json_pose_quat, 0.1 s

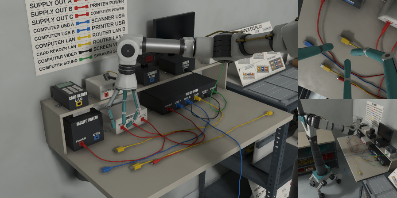R 646 -200 966, 5 8 -100, -54 -84 -10, 35, tips 0 -41 199, 13 8 199, -13 8 199. Base. Camera 107 860 1621, 35 -84 -42, -93 -38 -1
{"arm": {"position": [0.646, -0.200, 0.966], "rotation": [0.047, -0.959, 0.281, -0.015], "gripper": 0.035, "thumb": [0.000, -0.041, 0.199], "index": [0.013, 0.008, 0.199], "middle": [-0.013, 0.008, 0.199]}, "base": [0.000, 0.000, 0.000]}

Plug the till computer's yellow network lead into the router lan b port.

{"arm": {"position": [0.646, -0.200, 0.938], "gripper": 0.034, "middle": [-0.013, 0.008, 0.200]}}
